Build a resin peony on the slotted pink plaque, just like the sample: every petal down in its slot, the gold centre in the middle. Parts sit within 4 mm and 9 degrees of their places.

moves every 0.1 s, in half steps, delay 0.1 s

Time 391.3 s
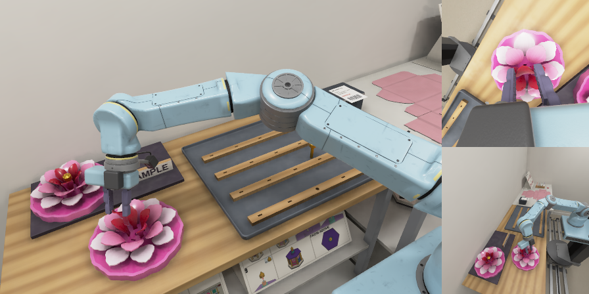C537 R439624359491591459403500523029e525576383

hold
hold
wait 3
R500514500
R499528501
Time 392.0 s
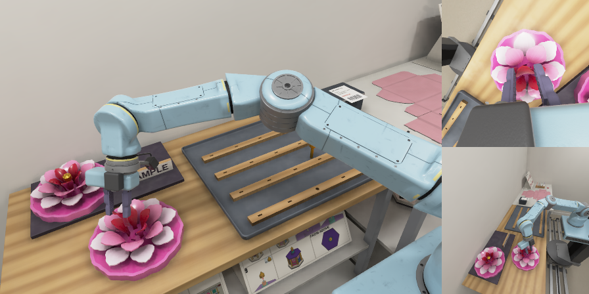C537 R439625359491591459403500523029e525576383

R500536503503500500500
R500536503
R500532500503500500500
R500528500501500499500
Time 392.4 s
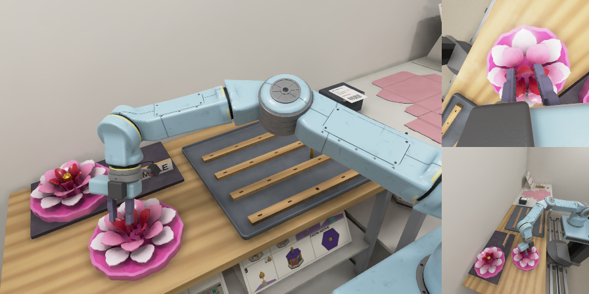C537 R439632360491591460403500523029e524579384

R500520500
R499512501
hold
hold
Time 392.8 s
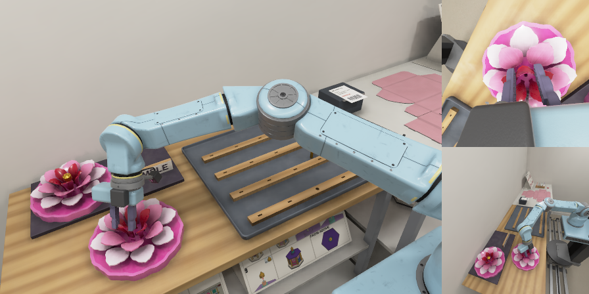C537 R438637360491591460403501523029e524581385

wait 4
R500504497
R500508497
R500510497
R500510500
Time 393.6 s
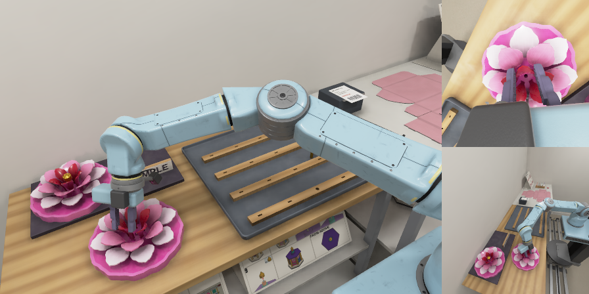C537 R438637359491591460403501523029e523582385

R500510500
R500512500500502500500
R500518500
R500518500
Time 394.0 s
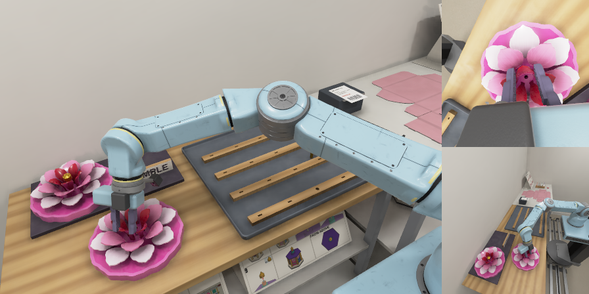C537 R438639359491591460403500523029e524582385

R500508500
R500502500
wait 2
R500500500500500500514
R500500500500500500506
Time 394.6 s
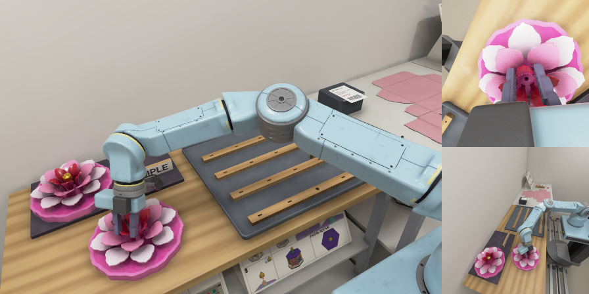C537 R438641359491591460403501524029e523584385

hold
hold
R500498500
R503494500
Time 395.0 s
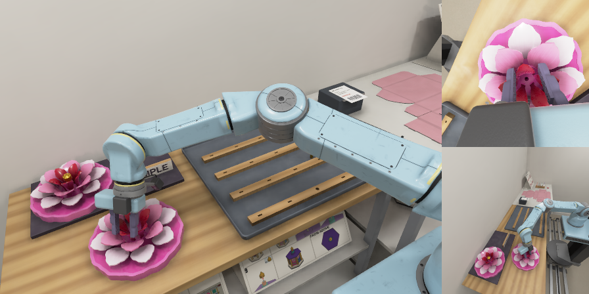C537 R438641359491591460403501524035e523584385

R504484504
R504470507
R512460513500502497500e512480508
R527456524503510494500e525468518
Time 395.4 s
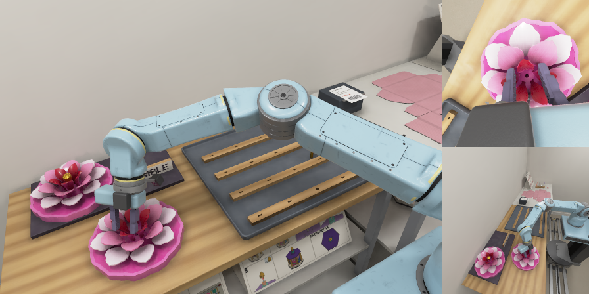C537 R439638360491591460403501524035e524581386

R549462539508516490494e545456532
R571470549509520489500
R584478556509522489500
R592484560510520491500
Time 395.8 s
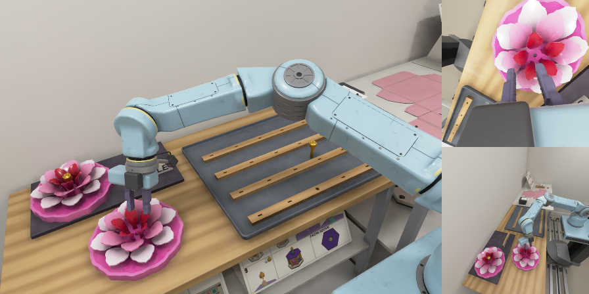C537 R449630367492594465406505534029e534573392

R595488560509516492500
R594490558506514492500e586462541
R594492558506514492500e587466537
R596494558506514495500e588464528
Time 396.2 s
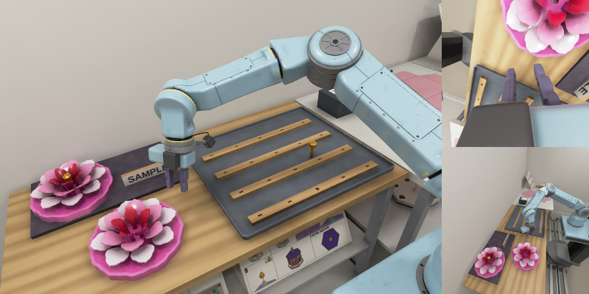C537 R472627382494596473413508548029e557560404

R596494558506514495500e588466523
R595496560506512495500e587468518
R594496558506512495500e584470512
R596498558506512495500e586472508
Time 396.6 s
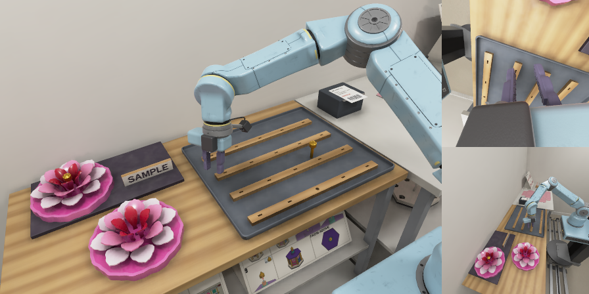C537 R491626393495597478418509556029e572554407

R595498557506512495500e582474504
R596498558506512495500e584474500
R596500558507514496500e581476497
R595500560507514496500e580478492
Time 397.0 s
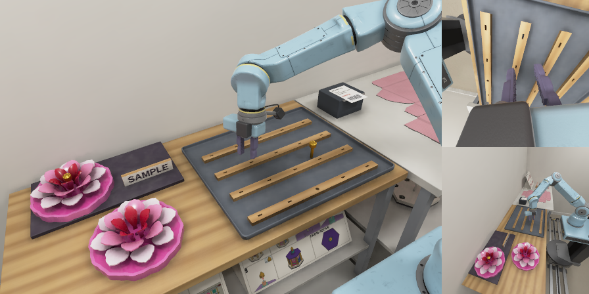C537 R512625406497598482424509564029e590548408

R596502558507514496500e576482488
R596504558507516496500e571484486
R595506557509516495500e567484485
R594510558509518495500e562486484
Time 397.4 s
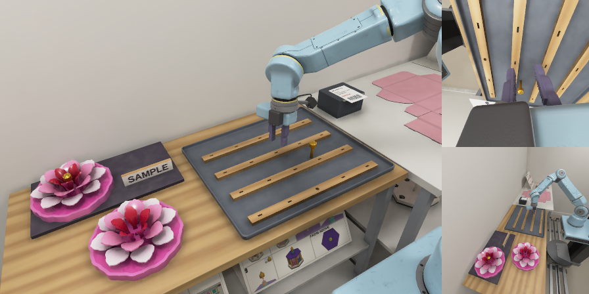C537 R536626420498599489434507574029e611543405

R587514554509520495500e553490484
R576516547512522495500e543492485
R561522537510518496500
R541526525506512497500
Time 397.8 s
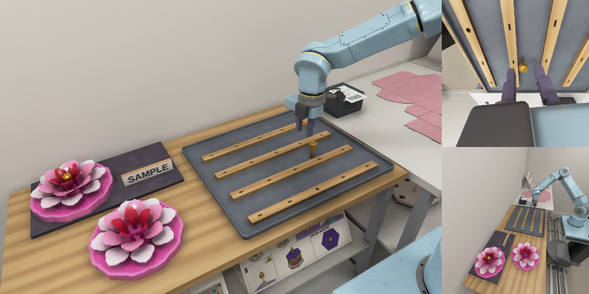C537 R552628430500600496444503583029e619542403

R523524514504506499500
R508518506
R503510500
R500504500
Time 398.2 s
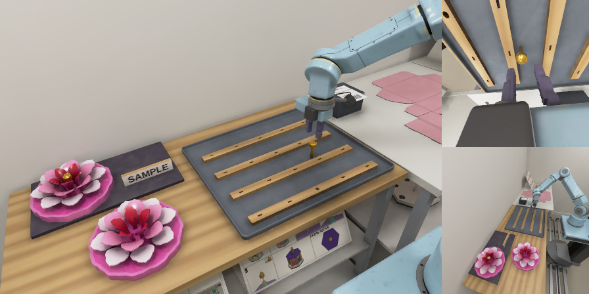C537 R559633433501600499449501586029e622543403

hold
hold
hold
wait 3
R501516499
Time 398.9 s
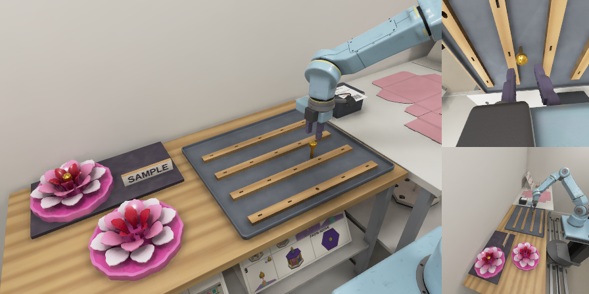C537 R559634433501600499449501586029e622543403

R501534499501500501500
R500538497
R500532497
R500526500
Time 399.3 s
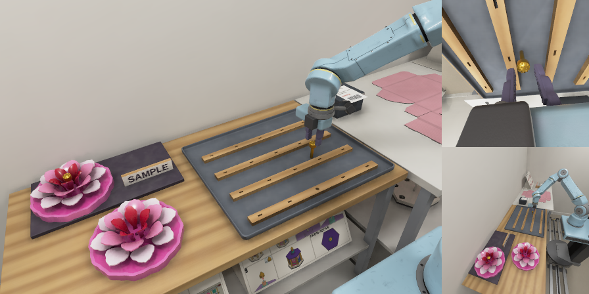C537 R559640433500600500449500586029e622545405

R500518503
R500510503
R499504501
R499502501
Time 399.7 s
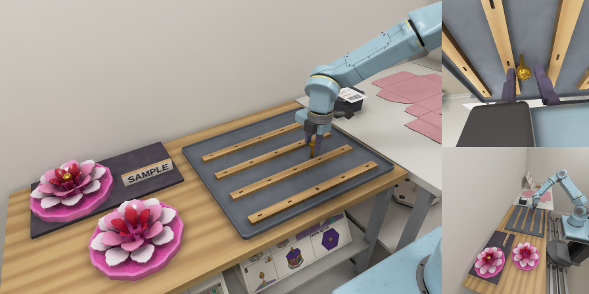C537 R559644433500600500449500586029e621548407

hold
R500500500500500500484
hold
hold
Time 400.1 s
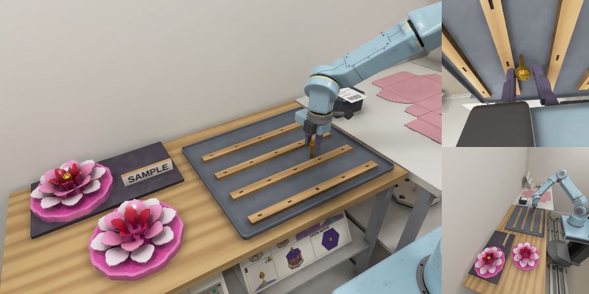C537 R559644433500600500449500586022e621548407

hold
R500498500
R500486500
R500472500500500500490e508490490
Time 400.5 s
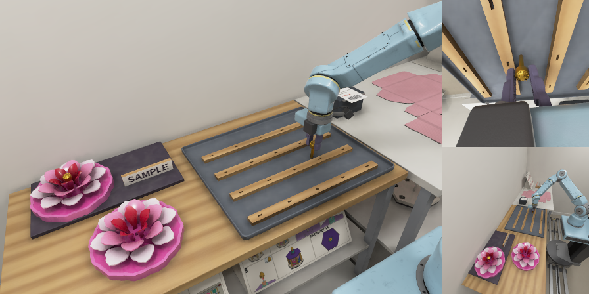C537 R559643433500600500449500586021e621548407

R500454500e509482483
R501446501
R500464500
R500488500
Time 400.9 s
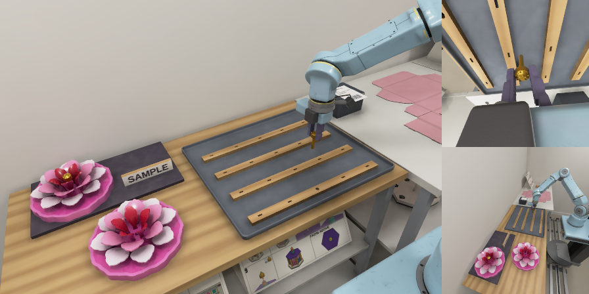C537 R559634433500600500449500586020e622544403

R500500500
hold
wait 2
R493486498500504500500
R485470492500508500500
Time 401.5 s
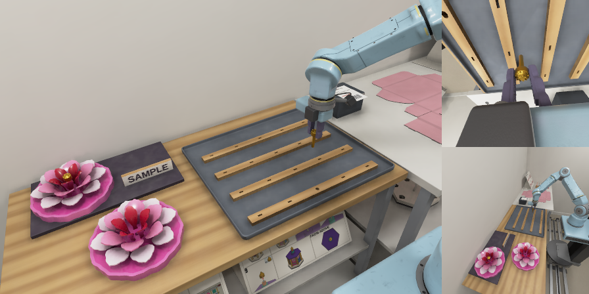C537 R559633433500600500449500586020e622543402

R467460481500516500500
R448458472500526500500
R431458463497528500500e452478489
R419456455497526500500e445480490
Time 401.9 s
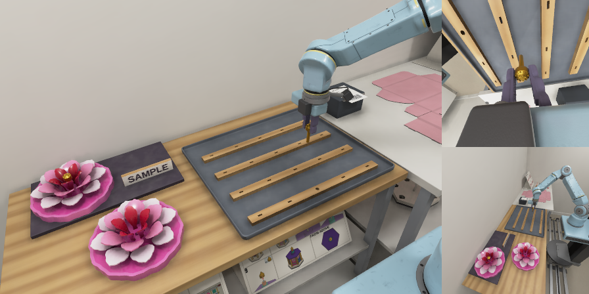C537 R550624429500600500463500593020e615537399

R413458452500524500500e438482489
R408460449500524500500e433484488
R408464449500522500500e431488490
R406466450500520500500
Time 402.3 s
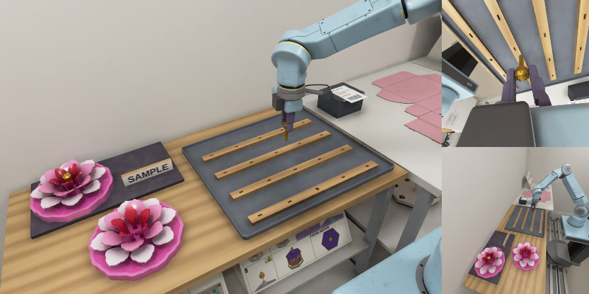C537 R530615418500600499481501598020e600533396

R406472447499518501500
R406474447499516501500
R405476449500516500500e423506489
R405480449500518500500e420510489
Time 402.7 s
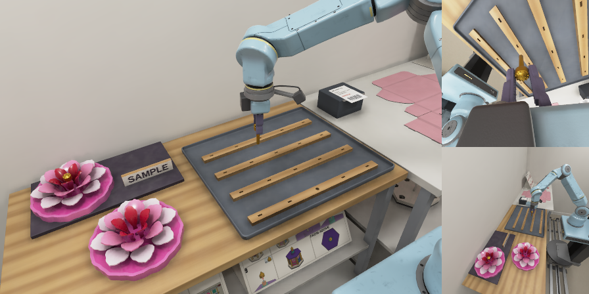C537 R512609408499600499493501600020e588532394

R405486446500518500500e419514485
R403488445500518500500
R402494446500516500500
R403498447499516501500
